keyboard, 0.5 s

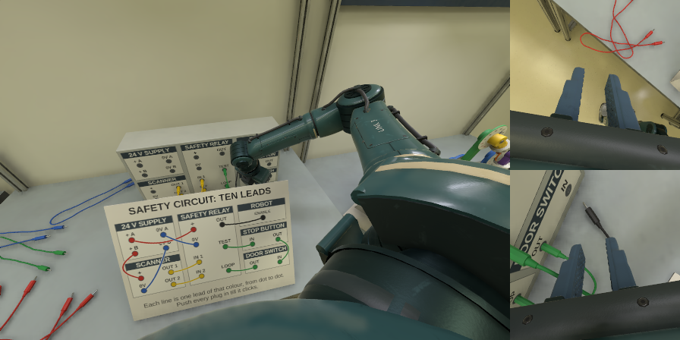R 21 481 496, 28 89 37, 80 -1 -60, 25. L -509 217 -133, -31 89 34, 75 0 66, 25. Base. Head -41 40. Camera 585, 0 64 77, 100 0 0

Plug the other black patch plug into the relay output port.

R> a68 r112 s33 k2 e1 j2
